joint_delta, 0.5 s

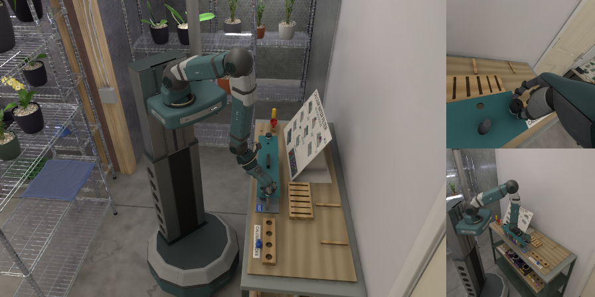R joints -15 58 128 -47 22, 476 137 139, 3 24 -97, 100 -5 2, 2, tips 0 35 124, 30 61 125, 7 45 74. Torso joints 880. Base. Camera 1232 -623 1236, -63 45 -63, 60 80 -3

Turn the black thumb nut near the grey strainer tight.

R499500501499501498t516503498i488498498m500500501 B500500500
